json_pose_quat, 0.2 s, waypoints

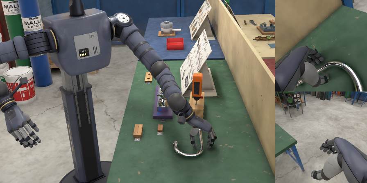R 434 -393 173, 15 47 -87, 95 -31 0, 68, tips 15 5 124, 21 88 126, 4 88 125, -13 89 122, -27 89 109. L 704 199 17, 0 0 -100, -64 -77 0, 43, tips 15 -18 124, 21 -76 125, 4 -76 125, -13 -77 122, -28 -79 109. Base. Camera 1539 -635 838, -76 48 -43, 56 83 -6
{"right": {"position": [0.434, -0.393, 0.173], "rotation": [0.151, -0.782, -0.568, -0.209], "gripper": 0.068, "thumb": [0.015, 0.005, 0.124], "index": [0.021, 0.088, 0.126], "middle": [0.004, 0.088, 0.125], "ring": [-0.013, 0.089, 0.122], "little": [-0.027, 0.089, 0.109]}, "left": {"position": [0.704, 0.199, 0.017], "rotation": [0.001, 0.940, -0.342, 0.002], "gripper": 0.043, "thumb": [0.015, -0.018, 0.124], "index": [0.021, -0.076, 0.125], "middle": [0.004, -0.076, 0.125], "ring": [-0.013, -0.077, 0.122], "little": [-0.028, -0.079, 0.109]}, "base": [0.000, 0.000, 0.000]}

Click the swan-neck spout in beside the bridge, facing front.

{"right": {"position": [0.434, -0.393, 0.172], "rotation": [0.152, -0.781, -0.569, -0.209], "gripper": 0.069, "index": [0.021, 0.089, 0.126], "middle": [0.004, 0.089, 0.125], "ring": [-0.013, 0.088, 0.122], "little": [-0.028, 0.091, 0.108]}, "left": {"position": [0.705, 0.199, 0.016], "rotation": [0.001, 0.940, -0.342, 0.003], "gripper": 0.044}}
